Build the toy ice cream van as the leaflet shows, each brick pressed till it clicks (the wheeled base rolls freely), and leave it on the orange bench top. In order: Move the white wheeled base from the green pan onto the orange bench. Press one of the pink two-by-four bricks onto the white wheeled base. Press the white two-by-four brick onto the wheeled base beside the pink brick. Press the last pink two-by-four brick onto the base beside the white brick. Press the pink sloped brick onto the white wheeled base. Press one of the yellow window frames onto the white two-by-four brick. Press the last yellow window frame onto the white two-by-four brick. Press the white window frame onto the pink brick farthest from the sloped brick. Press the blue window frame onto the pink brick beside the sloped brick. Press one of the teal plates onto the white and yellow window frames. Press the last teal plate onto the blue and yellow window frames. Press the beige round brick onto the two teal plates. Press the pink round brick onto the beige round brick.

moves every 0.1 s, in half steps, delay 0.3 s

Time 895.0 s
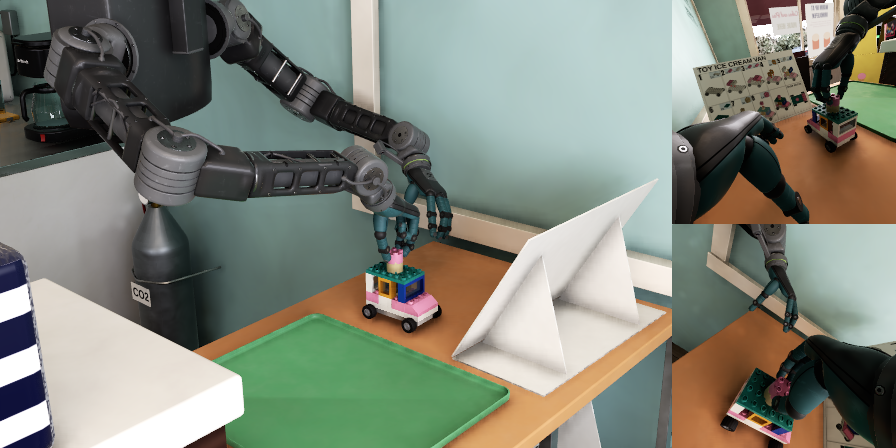C520 R520660651499600503569499572026t515526624i524567625m505567625r490543556e431594585 L534667699475589463440516578096t515512623i521394624m504394626r488394622e474615803

R500498500t500490500i500512499m501513500r500497506
Rt500494500i500507499m501506500r500498507
Ri500501500r500500506
hold
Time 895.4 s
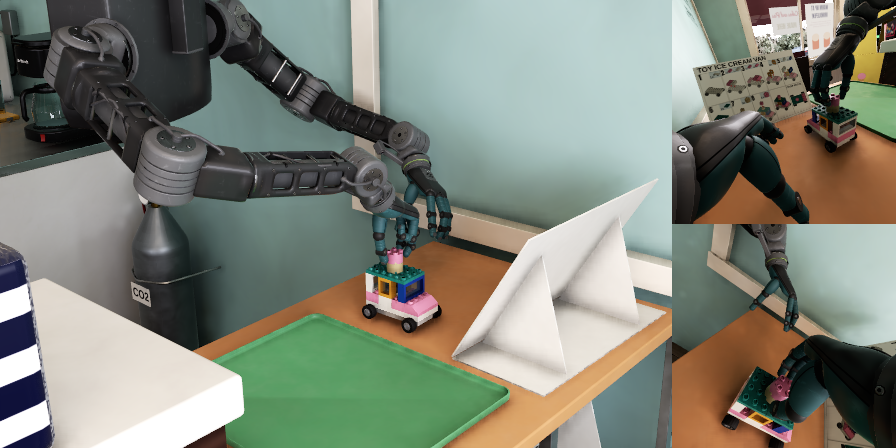C520 R520661651499600502569499572047t515516624i524578625m506578625r490541559e431594585 L534667699475589463440516578096t515512623i521394624m504394626r488394622e474615803

hold
Ri500499500r500500501
Rt500501500
hold
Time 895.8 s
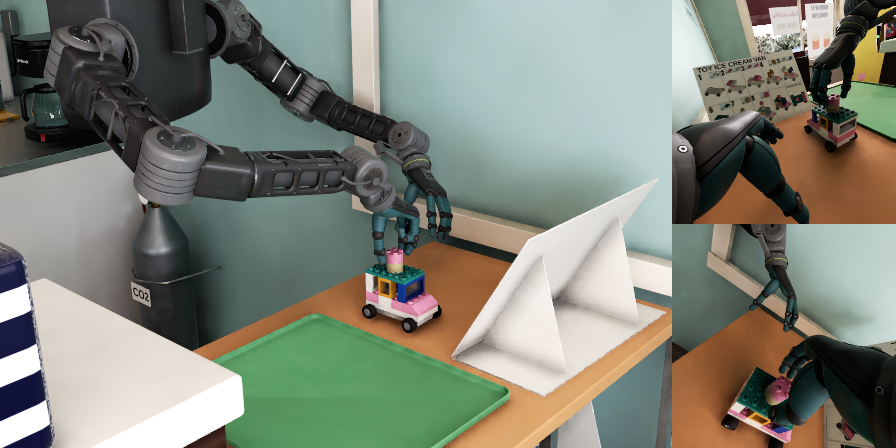C520 R520661651499600502569499572049t515515624i524578625m506579625r490540566e431594585 L534667699475589463440516578096t515512623i521394624m504394626r488394622e474615803

hold
R500490500
R500478500
R494456498
R484440497t500494500i500506500m500506500
R458438490t500482500i500518500m500518500
R434446487t501477500i500524500m500526501
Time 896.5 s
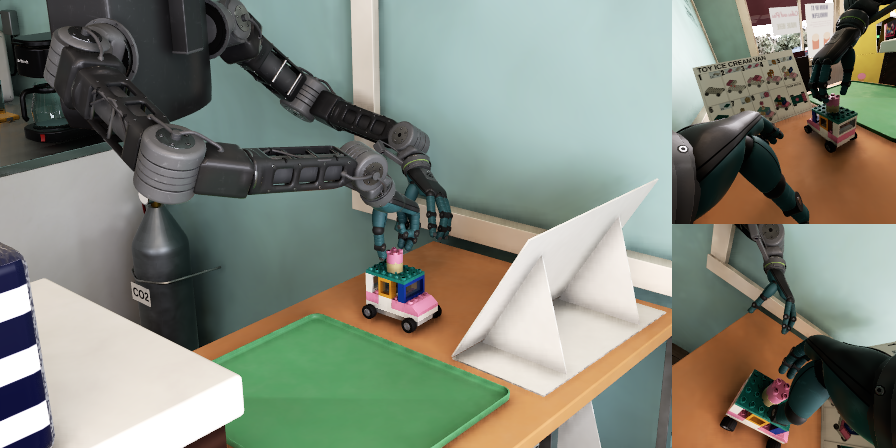C520 R519656651499600502569499572048t515515624i524578625m506579625r490540566e430592583 L534667699475589463440516578096t515512623i521394624m504394626r488394622e474615803

R417456483t500480499m500520500e436472451
R413464482t500489499e432472455
R411466482t500495499i500503499e428474459
R413468482
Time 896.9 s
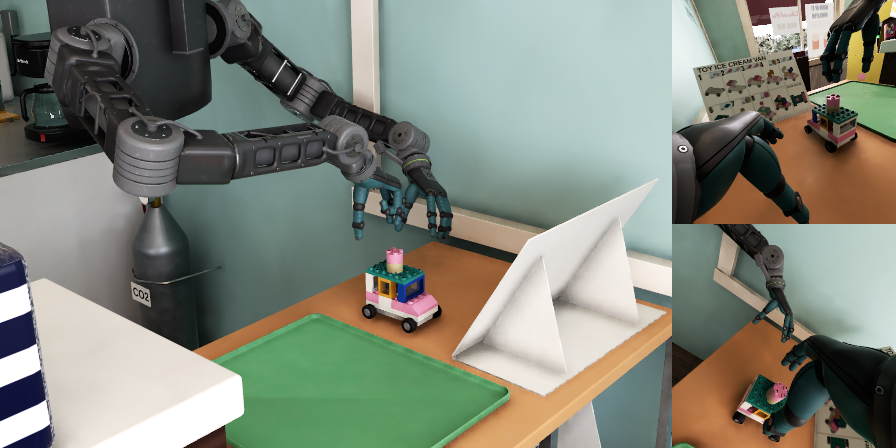C520 R507644649500600502569499572096t515492624i524603625m507604626r490540566e421587575 L534667699475589463440516578096t515512623i521394624m504394626r488394622e474615803

R421470485
R430474487
R452484490
R474492495
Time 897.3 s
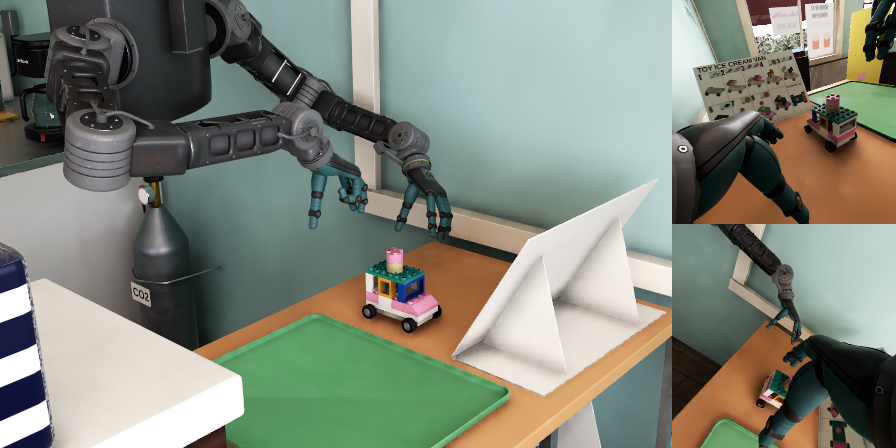C520 R489636645500600503569498572096t515488623i524605625m507606625r490540566e405582567 L534667699475589463440516578096t515512623i521394624m504394626r488394622e474615803

R490496498
R494496498
hold
hold
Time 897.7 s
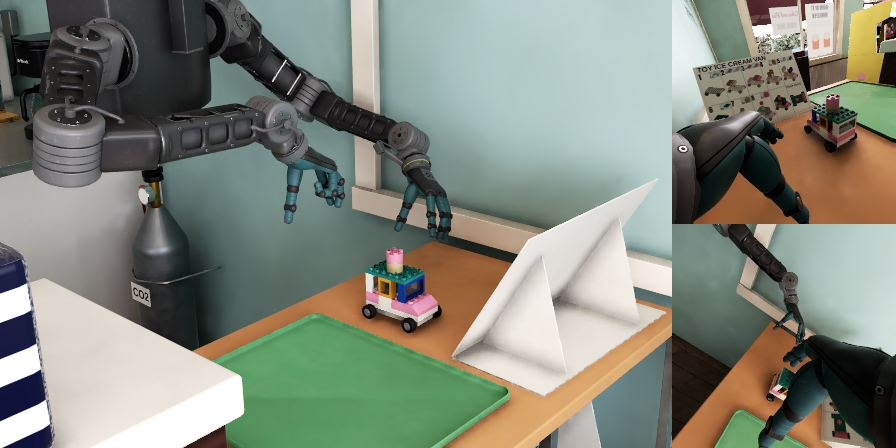C520 R482634643499600503569499572096t515488623i524605625m507606625r490540566e399580565 L534667699475589463440516578096t515512623i521394624m504394626r488394622e474615803

hold
hold
hold
hold
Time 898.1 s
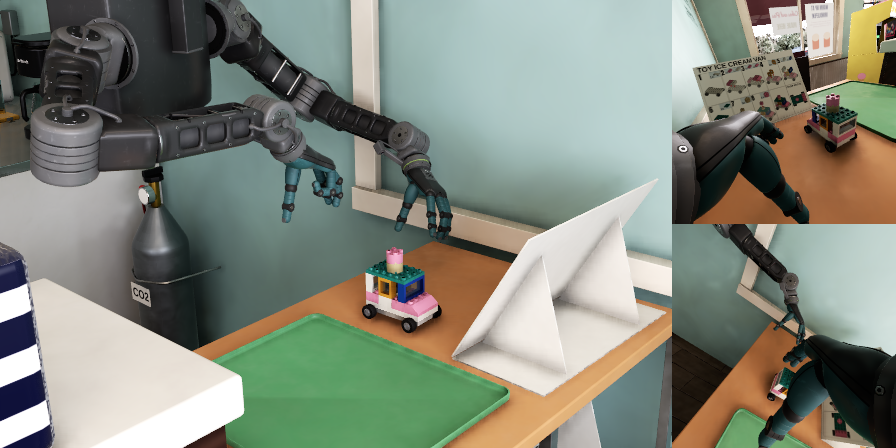C520 R481634643499600503569499572096t515488623i524605625m507606625r490540566e398579565 L534667699475589463440516578096t515512623i521394624m504394626r488394622e474615803

hold
hold
hold
hold
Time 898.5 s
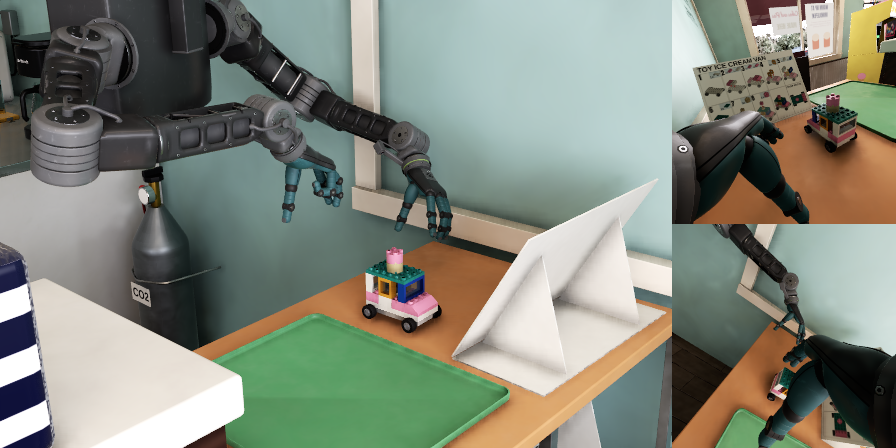C520 R481634643499600503569499572096t515488623i524605625m507606625r490540566e398579565 L534667699475589463440516578096t515512623i521394624m504394626r488394622e474615803

hold
hold
hold
hold
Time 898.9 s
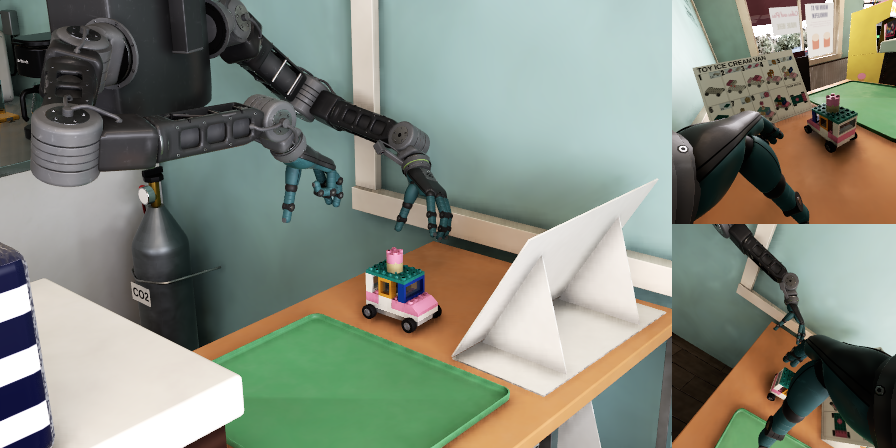C520 R481634643499600503569499572096t515488623i524605625m507606625r490540566e398579565 L534667699475589463440516578096t515512623i521394624m504394626r488394622e474615803

done
